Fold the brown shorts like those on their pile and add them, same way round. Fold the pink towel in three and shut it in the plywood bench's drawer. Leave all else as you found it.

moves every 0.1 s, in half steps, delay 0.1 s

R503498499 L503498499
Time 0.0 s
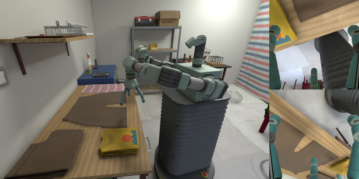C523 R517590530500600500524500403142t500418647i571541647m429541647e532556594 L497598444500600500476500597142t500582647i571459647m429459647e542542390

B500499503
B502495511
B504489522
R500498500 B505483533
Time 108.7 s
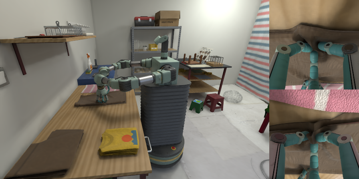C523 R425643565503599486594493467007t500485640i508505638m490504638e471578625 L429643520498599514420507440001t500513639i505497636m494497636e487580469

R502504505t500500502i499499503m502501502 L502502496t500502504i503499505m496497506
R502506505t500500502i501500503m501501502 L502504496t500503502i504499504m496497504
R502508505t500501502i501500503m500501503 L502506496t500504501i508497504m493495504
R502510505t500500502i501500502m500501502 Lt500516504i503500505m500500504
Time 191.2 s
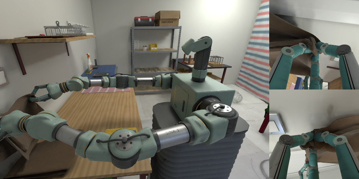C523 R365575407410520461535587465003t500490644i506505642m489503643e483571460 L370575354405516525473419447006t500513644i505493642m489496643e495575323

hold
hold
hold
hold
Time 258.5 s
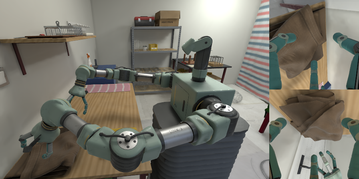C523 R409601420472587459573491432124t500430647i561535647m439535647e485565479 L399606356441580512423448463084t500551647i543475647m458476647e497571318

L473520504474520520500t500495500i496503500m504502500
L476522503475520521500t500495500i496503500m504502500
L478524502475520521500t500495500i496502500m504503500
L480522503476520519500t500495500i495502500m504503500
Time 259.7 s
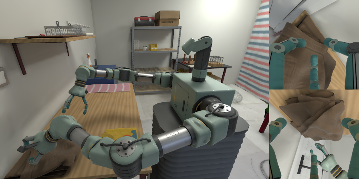C523 R409601420472587459573491432124t500430647i561535647m439535647e485565479 L389617356424565506435424505038t500530644i522487644m478487644e497581320

L496538500
L496540498i504498501m496498501
L498538499
L501530498
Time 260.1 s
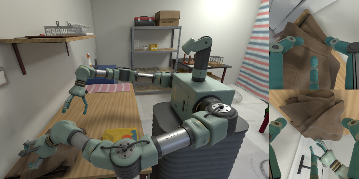C523 R409601420472587459573491432124t500430647i561535647m439535647e485565479 L388624356424565506436424506054t500536647i530483646m470482646e497585322

hold
hold
hold
hold
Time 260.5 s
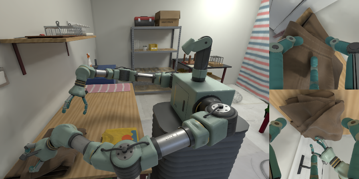C523 R409601420472587459573491432124t500430647i561535647m439535647e485565479 L388626356424564506436424505054t500536647i530483647m470482646e497586322

hold
L503502499
L503506499
L502510501
L502510501
L502510501
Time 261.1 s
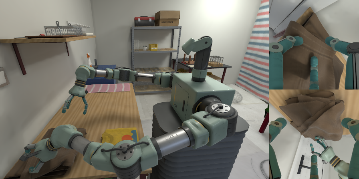C523 R409601420472587459573491432124t500430647i561535647m439535647e485565479 L387627356424565506436424505054t500536647i530483647m470482646e497587323

L503510499
L503510499
L503512499
L503512499
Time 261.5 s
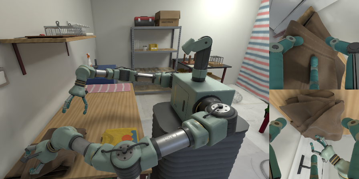C523 R409601420472587459573491432124t500430647i561535647m439535647e485565479 L387629356424565506436424505054t500536647i530483647m469483646e497588323

L503512499
L503510499
L503496499m500497501
Li501499500
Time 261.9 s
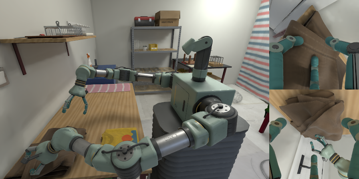C523 R409601420472587459573491432124t500430647i561535647m439535647e485565479 L387631356424564506436423505053t500536647i530483646m470485646e497589324

Li501498500m499496501
Lm499496501
hold
hold
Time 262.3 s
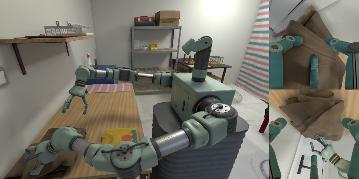C523 R409601420472587459573491432124t500430647i561535647m439535647e485565479 L387630356424565506436424505055t500536647i531482647m470483647e497588324

Li500499501
L503500499
L499500502501502503500
L495500504
L493500505500504504500m498497500
L492502507500504504500
L491502509499504506500
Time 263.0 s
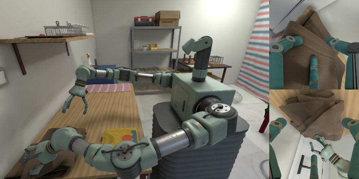C523 R409601420472587459573491432124t500430647i561535647m439535647e485565479 L386630357423563508437423506055t500536647i531482647m470482646e497589324

L491502509
L490502511502502505500i500500499
L490502511502504505500m497497501
L490502511502504505500
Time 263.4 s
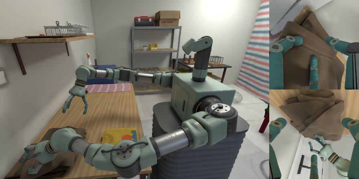C523 R409601420472587459573491432124t500430647i561535647m439535647e485565479 L384630358422561509439421507055t500536647i531482647m470482646e496589327

L491502509499504506500
L491502509499504506500
L490502511m496498502
L490502511502502505500
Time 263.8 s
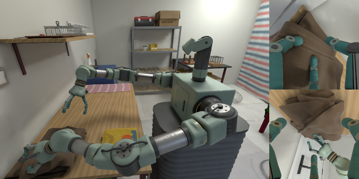C523 R409601420472587459573491432124t500430647i561535647m439535647e485565479 L382630359420559511441419508055t500536647i531482646m470482646e496590329

L490502511502502505500i500500501
L490502511501504507500
L491502509m496497501
L492502511499504506500
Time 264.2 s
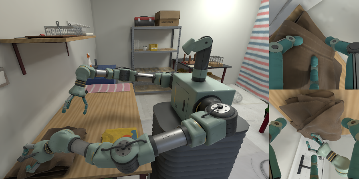C523 R409601420472587459573491432124t500430647i561535647m439535647e485565479 L380630360419557513444418509055t500536647i531483647m469483647e495591331

L492502511502504505500
L493502510501504507500
L491502509
L493502510500504504500i500499500
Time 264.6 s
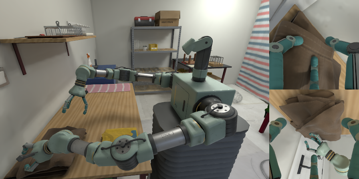C523 R409601420472587459573491432124t500430647i561535647m439535647e485565479 L378630362418555515446416509055t500536647i531483647m468482647e495591334

L492502511500504504500m498497500
L493502510501504507500
L493502510i500498500
hold
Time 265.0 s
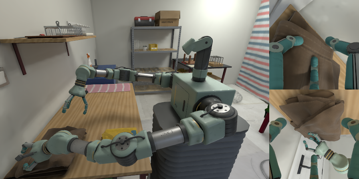C523 R409601420472587459573491432124t500430647i561535647m439535647e485565479 L376630363417552517449415510055t500536647i531483646m468482647e494591338

hold
Lm499497501
hold
hold
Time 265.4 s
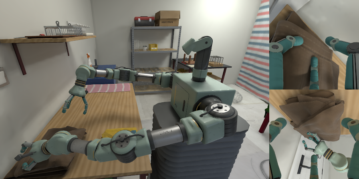C523 R409601420472587459573491432124t500430647i561535647m439535647e485565479 L375630364416552517450414510055t500536647i531483646m468482647e494591340

Li500498501m500498500
hold
Li500497501
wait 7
Lm500498501
hold
hold
hold
Lm500498500
hold
Li500497500
hold
hold
hold
hold
hold
hold
Lm501498500
hold
hold
Lm500498500
hold
hold
hold
hold
Rt500501500
R503502495503496504500t500504500i497499500m502499500 L507498499
R505504491508490506500t500509501i491495502m508495502 L508490502m500499501
R505508487511486508500t500501500i499499500m501499500 L509484500
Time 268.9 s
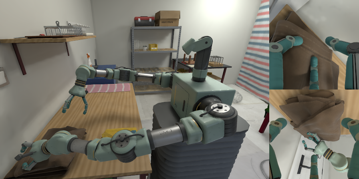C523 R409601420472587459573492433120t500432647i559534647m440534647e485565479 L375630364416551517450414510055t500536647i531482647m469482646e494591340

R506508485513484509500t500507501i490494501m510494501 L509480500
R506508485512484511500t500499499i501500498m499501498 L509478500
R508508484512484511500t500502500i496498500m503498500 L509474500
R507508486512482511500t500512500i485491500m515491500 L511472501i500501500m500501500
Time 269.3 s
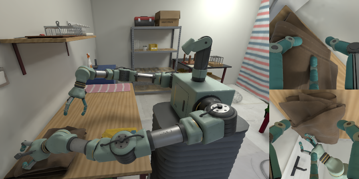C523 R409603418471588462579500439108t500437647i553531647m446531647e485565477 L375628364416552517449414510056t500536647i531480647m469481647e494590338

R508508484514482512500t500502500i500500499m499500500 L511472501i500502500m500501499
R507510483516480513500t500506499i493496499m507496499 L512474499
R508510481516480513500t500498499i505503499m496502499 L512474499
R507510483516478513500i498499500m503498499 L513476500i500501500
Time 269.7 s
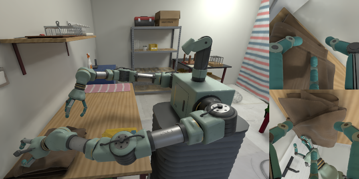C523 R409605415469589466584510447093t500444647i546527647m453527647e484565476 L376624364416551517450414510055t500536647i531481647m469482646e494588335

R507510483518478514500t500501500i501501500m499501499 L513476500
R508512481518476514500t500503500i496498499m504498499 L513478500
R507512479518476516500t500504500i498499500m502499500 L515480501
R506512480519476515500t500505500i494497500m506497500 L514482503499500497500
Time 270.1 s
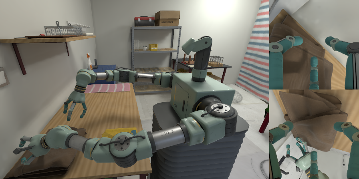C523 R410607413466589470589520459091t500445647i545526646m454526646e484565474 L377621364416551517450414510055t500536647i531482647m469482646e494587332

R508512481519476515500t500513499i486492498m515492498 L517484502499500493500
R508510481519476512500t500501500i499499500m502499500 L524486501498498486500
R508510481518478509500t500507499i493495499m508496499 L535488502497496480500
R507510479516478508500t500499501i505502501m495503501 L548488503497496476500
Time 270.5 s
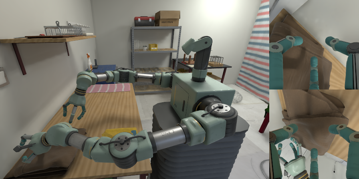C523 R410609410463589475592530473074t500452646i538522646m462522646e484564472 L379619364418555516446417510055t500536647i531482647m469482646e494585331

R508508477517478507500t500502500i501501500m498501500 L557488503496494473500
R507508479517478507500 L570488500497494471500
R507506479517478507500t500503500i498499500m501499500 L579490501495494470500
R508508480517480507500t500505499i493496499m507496499 L583490501495494470500
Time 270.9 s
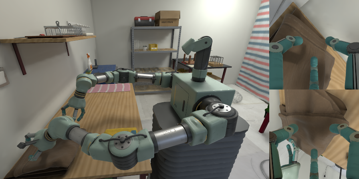C523 R411611406463590479593535487075t500454646i539523646m461523646e483564468 L387618364426566513435425510055t500536647i531482647m469482646e495580325

R508506481517480507500t500503500i497499500m502498500 L585492502495494470500
R508506481517480507500t500505500i494497500m506497500 L582492502497494471500
R507508483517480507500t500512498i487492497m513492497 L580494503497496471500
R506508488517480507500t500502500i498498500m502499500 L572494501496496473500
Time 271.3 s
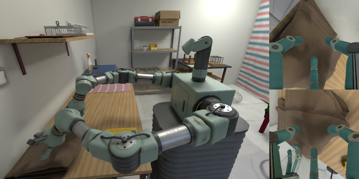C523 R412613403462591483592539501062t500460646i533519646m467519646e483563464 L400617364437577509424436509055t500536647i531482647m469482646e497574319

R506510488515480506500t500507499i491495498m509495498 L564494502496496473500
R506510489515480506500t500498501i505503502m496503502 L554494501495494475500
R505512491513482505500t500498501i503502501m498501501 L544496503497494476500
R505512496513484505500t500498501 L530494502496496478500
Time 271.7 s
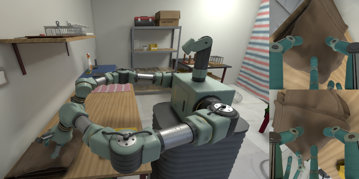C523 R412614401461591486590541514050t500465646i528516646m472516646e483563462 L410617364448585506415447509055t500536647i531482647m469482646e497570318

R504514497511486506500 L521496502498496478500
R504516500509490505500 L512500502
R504520500 L508508502
R504526502 L504520500
